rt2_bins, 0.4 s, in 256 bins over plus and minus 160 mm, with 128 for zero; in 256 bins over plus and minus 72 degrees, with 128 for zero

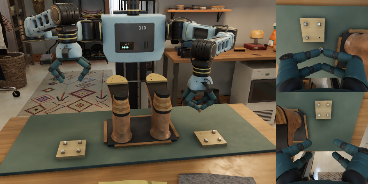R 490 -268 1108, 0 0 -100, 0 -100 0, 47, tips 19 -30 115, 19 33 119, -19 34 119, -19 -33 118. L 551 178 993, 1 -1 -100, 0 -100 1, 4, tips 19 9 109, 19 -11 109, -19 -6 107, -19 6 107. Base. Camera 1311 -145 1383, -92 12 -37, 13 99 0

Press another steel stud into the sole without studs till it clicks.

0 146 132 99 128 128 128 206 128 135 126 128 120 125 128 121 125 128 135 126 87 83 189 128 128 128 255 128 128 128 128 128 128 128 128 128 128 128 128 128 128 128
